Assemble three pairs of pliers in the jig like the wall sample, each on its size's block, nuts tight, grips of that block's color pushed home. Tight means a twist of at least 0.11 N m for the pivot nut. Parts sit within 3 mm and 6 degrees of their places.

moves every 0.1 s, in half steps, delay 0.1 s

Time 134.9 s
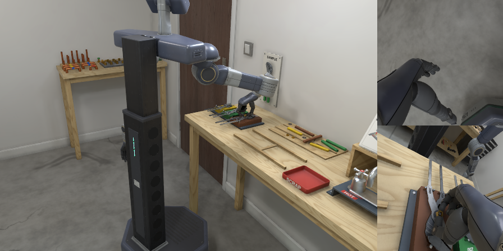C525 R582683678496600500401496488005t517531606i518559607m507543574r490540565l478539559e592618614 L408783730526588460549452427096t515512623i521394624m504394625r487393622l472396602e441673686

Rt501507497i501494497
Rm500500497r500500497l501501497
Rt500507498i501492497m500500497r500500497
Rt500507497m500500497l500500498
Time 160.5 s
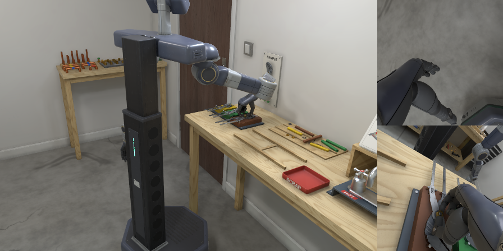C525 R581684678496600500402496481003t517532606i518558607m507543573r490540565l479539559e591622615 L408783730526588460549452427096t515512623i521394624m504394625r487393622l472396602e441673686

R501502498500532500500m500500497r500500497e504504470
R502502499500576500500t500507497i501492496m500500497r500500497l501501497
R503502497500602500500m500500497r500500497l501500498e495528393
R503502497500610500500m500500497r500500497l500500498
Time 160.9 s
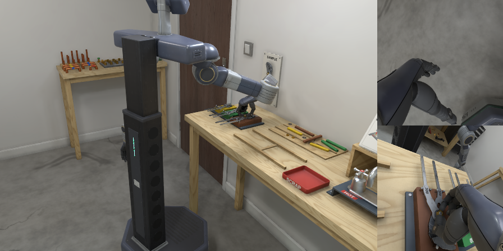C525 R582684678496600501404496527003t518534606i518559608m507544569r490540562l479540555e591625602 L408783730526588460549452427096t515512623i521394624m504394625r487393622l472396602e441673685

R503504497500612500500m500500497r500500497l500500498
R505504497500612500500e467524390
R505504495501604498500m500500497r500501497l500501498
R503504495501594498500
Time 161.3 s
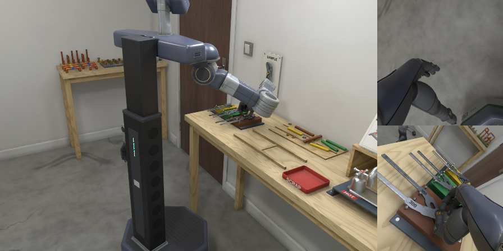C525 R582684678499600503452497588002t517534606i518559608m507544566r490540559l479540553e585630580 L408783730526588460549452427096t515512623i521394624m504394625r487393622l472396602e441673686

R502504494500590500500e460534448
R502504494502588501500m500501498r499501499l500501499
R502504494502586501500e455556484
R502504494500588500500
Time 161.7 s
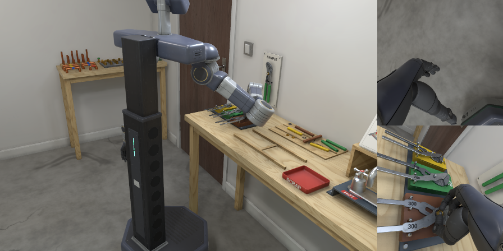C525 R582684678500600504515496599003t517534605i518559608m507544563r490541557l478541552e576638572 L408783730526588460549452427096t515512623i521394624m504394625r487393622l472396602e441673686

R502504494498596499500t501505498m500501499r500501499l500501499
R502504494499602498500
R502502494501608498500
R502502494501610498500e461562601
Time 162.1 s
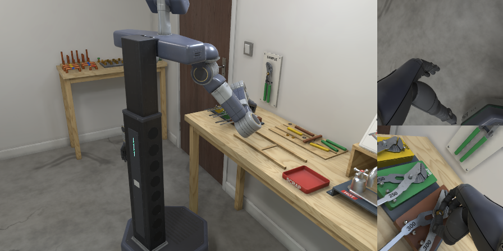C525 R583684677502600503578496563003t518534606i518559608m507545563r490542556l478542551e565656583 L408783730526588460549452427096t515512623i521394624m504394625r487393622l472396602e441673686

R502504494498612499500
R500502494498592499500t500503499i501495498r500501500e489518596
R499500496499548498500t500501500i500499500r500501500
R501500496499494498500t500499500i500502500r500499500
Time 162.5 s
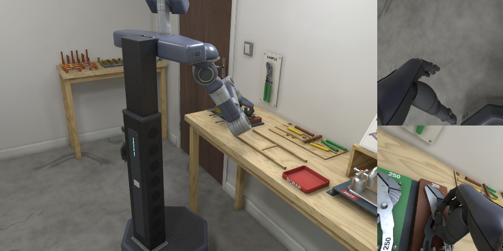C525 R582684677504600500600496508004t518533606i518559608m507545563r490543556l478542551e562661602 L408783730526588460549452428096t515512623i521394624m504394625r487393622l472396602e441673686

R503500495500440500500t500497500i499503500r500499500e503494435
R503500497500404500500t500496500i499504500
R502498499500390500500e522458392
R502498501500390500500i500502500
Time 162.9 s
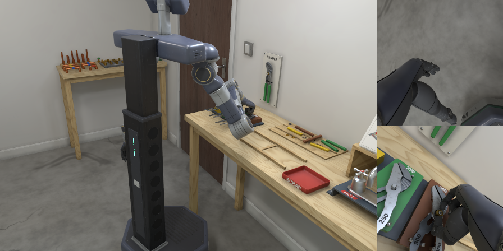C525 R583684677503600501578497562009t518530606i518562608m507545563r490542556l478542551e564657584 L408783730526588460549452427096t515512623i521394624m504394625r487393622l472396602e441673686

R500498500502394501500i500502500m500499504r500499502l500499503
R498500499501400502500m500498507r500499506
R498498499501408502500m500499508r500500505l501498506
R500496500502412501500m500499507r500500503l500499503
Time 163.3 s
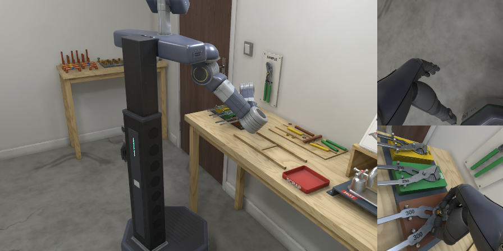C525 R583684677500600502508498600010t518529606i518564608m507544570r490541561l478540555e576639573 L408783730526588460549452427096t515512623i521394624m504394625r487393622l472396602e441673686

R500496500502414501500r500500502l501498503
R499496502502414501500t499500500m500500503r500500502l501499503
R499496504502410501500r500500502
R497498503502400501500r500500502l500500502
